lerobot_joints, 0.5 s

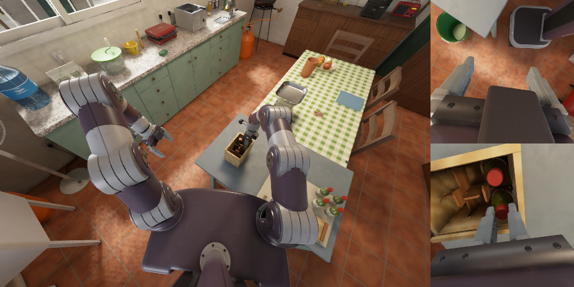R joints -4 68 13 65 0 35 125, 551 -153 134, -1 0 -100, 86 -52 -1, 23. L joints 33 22 30 99 24 48 -150, 361 301 306, -5 -40 -92, -99 14 0, 94. Torso joints 869. Base. Camera 13 8 950, 52 6 -85, 11 -99 0
{"right_j1.pos": -4.2, "right_j2.pos": 68.0, "right_j3.pos": 12.8, "right_j4.pos": 64.8, "right_j5.pos": 0.0, "right_j6.pos": 34.8, "right_j7.pos": 125.3, "right_grip.pos": 25, "left_j1.pos": 32.8, "left_j2.pos": 21.8, "left_j3.pos": 29.6, "left_j4.pos": 99.1, "left_j5.pos": 24.4, "left_j6.pos": 47.7, "left_j7.pos": -150.2, "left_grip.pos": 100, "t1.pos": 868.5, "forward.pos": 0.0, "left.pos": 0.0, "turn_left.pos": 0.0}

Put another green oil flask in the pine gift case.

{"right_j1.pos": -4.1, "right_j2.pos": 70.0, "right_j3.pos": 12.8, "right_j4.pos": 63.4, "right_j5.pos": 0.0, "right_j6.pos": 34.1, "right_j7.pos": 125.3, "right_grip.pos": 0, "left_j1.pos": 32.8, "left_j2.pos": 21.9, "left_j3.pos": 29.6, "left_j4.pos": 99.0, "left_j5.pos": 24.3, "left_j6.pos": 47.8, "left_j7.pos": -150.1, "left_grip.pos": 100, "t1.pos": 868.5, "forward.pos": 0.0, "left.pos": 0.0, "turn_left.pos": 0.0}
